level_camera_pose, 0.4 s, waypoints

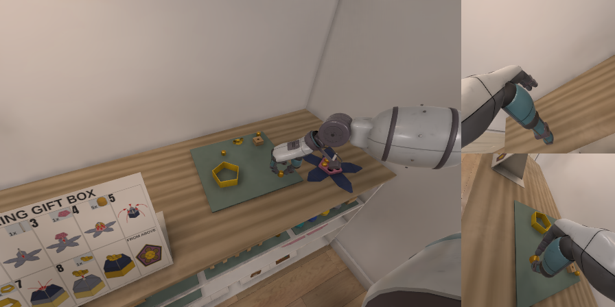R 194 559 485, 3 98 17, -98 0 18, 6, tips 22 38 153, 24 75 155, 9 55 82. L -585 268 322, 0 100 0, 41 0 -91, 119, tips 22 14 152, 30 -130 154, 6 -130 154. Base. Head -24 44. Camera 1465, 0 69 72, 100 0 0
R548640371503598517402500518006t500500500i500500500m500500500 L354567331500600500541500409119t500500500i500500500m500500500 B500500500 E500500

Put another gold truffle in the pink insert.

R576637379502599517402499518000t501506498i501495499m500501496
